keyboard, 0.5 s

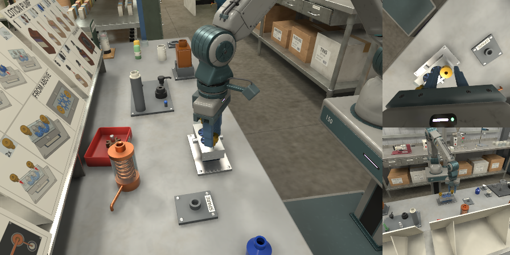R 38 400 530, 0 100 1, -44 1 -90, 38. Base. Camera 1296, -2 57 82, 100 4 0

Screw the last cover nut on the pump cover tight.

> a1 q59
